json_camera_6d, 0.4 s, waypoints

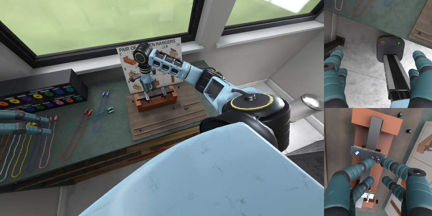R -80 -115 646, 0 52 85, -53 -72 44, 13, tips 19 -15 131, 19 14 131, -19 15 131, -19 -15 131. L -342 78 246, 0 52 85, 81 -50 31, 112, tips 19 66 131, 19 -66 131, -19 -66 131, -19 66 131. Base. Head -36 58. Camera 630, 0 -52 -85
{"right": {"position": [-0.080, -0.115, 0.646], "rotation": [-0.845, 0.454, -0.282, -0.535, -0.720, 0.442], "gripper": 0.013, "thumb": [0.019, -0.015, 0.131], "index": [0.019, 0.014, 0.131], "middle": [-0.019, 0.015, 0.131], "ring": [-0.019, -0.015, 0.131]}, "left": {"position": [-0.342, 0.078, 0.246], "rotation": [-0.592, -0.687, 0.422, 0.806, -0.505, 0.309], "gripper": 0.112, "thumb": [0.019, 0.066, 0.131], "index": [0.019, -0.066, 0.131], "middle": [-0.019, -0.066, 0.131], "ring": [-0.019, 0.066, 0.131]}, "base": [0.000, 0.000, 0.000], "head": [-0.632, 1.019]}

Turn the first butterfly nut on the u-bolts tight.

{"right": {"position": [-0.098, -0.129, 0.643], "rotation": [0.138, 0.843, -0.519, -0.990, 0.119, -0.071], "gripper": 0.014, "thumb": [0.018, -0.014, 0.131], "index": [0.019, 0.015, 0.131], "middle": [-0.019, 0.015, 0.131], "ring": [-0.019, -0.015, 0.131]}, "left": {"position": [-0.342, 0.078, 0.246], "rotation": [-0.592, -0.687, 0.421, 0.806, -0.504, 0.309], "gripper": 0.112, "thumb": [0.019, 0.066, 0.131], "index": [0.019, -0.066, 0.131], "middle": [-0.019, -0.066, 0.131], "ring": [-0.019, 0.066, 0.131]}, "base": [0.000, 0.000, 0.000], "head": [-0.632, 1.019]}
